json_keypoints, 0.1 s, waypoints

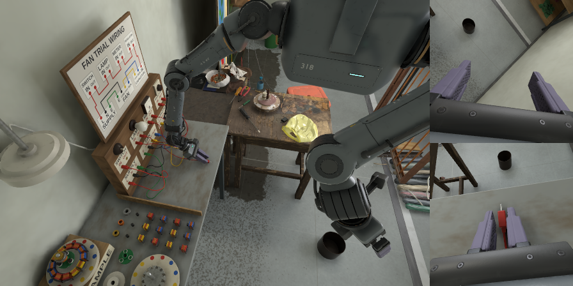R 109 -442 27, -15 69 -71, 98 21 0, 21. L 457 153 466, -22 48 -85, 67 71 22, 94. Camera 771 -65 1040, -59 -28 -76, -39 92 -4
{"right": {"points": [126.3, -524.9, 111.2, 88.5, -446.0, 26.6, 128.7, -437.5, 26.5]}, "left": {"points": [482.9, 95.7, 568.0, 495.1, 193.0, 478.4, 418.4, 112.6, 453.1]}}

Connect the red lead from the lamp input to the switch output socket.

{"right": {"points": [127.1, -524.7, 107.2, 99.7, -443.8, 22.3, 119.4, -439.7, 22.2]}, "left": {"points": [483.7, 95.9, 567.6, 494.7, 193.3, 478.0, 419.0, 111.9, 452.7]}}
